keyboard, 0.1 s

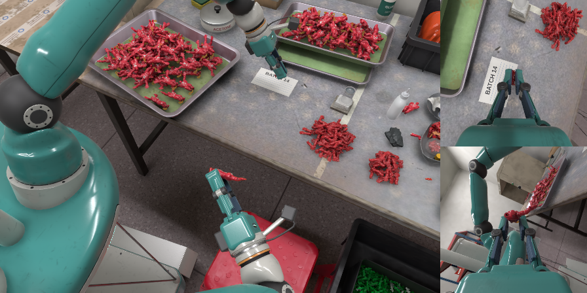R -27 562 289, -40 -14 91, 33 90 28, 21. L 148 666 684, 50 83 -23, -26 -11 -96, 6. Camera 1501, -3 84 55, 100 4 0

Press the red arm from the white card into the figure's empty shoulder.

R> x20 L> a4 r11 s14 k2 e2 l2 x6
